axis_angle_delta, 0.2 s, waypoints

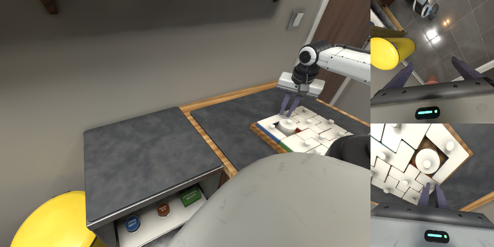R 202 -754 70, 4 -25 -97, 99 13 1, 16. L 322 417 126, 0 0 -100, -68 73 0, 128. Base. Head -48 40. Camera 127 -62 479, 52 -57 -64, -74 -67 0

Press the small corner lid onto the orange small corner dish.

right position: 0.0 0.1 -1.6; rotation: -0.50 0.11 0.86 0.1; gripper: 0.0
left position: 0.0 -0.1 0.0; rotation: 0.18 0.14 0.97 0.5
base: 0.0 0.0 0.0
head: 0.2 0.0
